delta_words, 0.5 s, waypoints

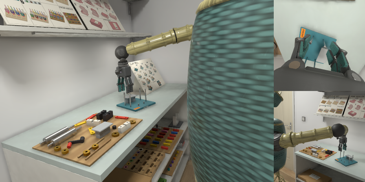R -92 267 1135, 0 100 1, -73 -1 68, 62. Base. Camera 395, -2 24 97, 100 7 0

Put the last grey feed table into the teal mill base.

R left 46 down 10 near 186 ccw 6 open 3 B500500500
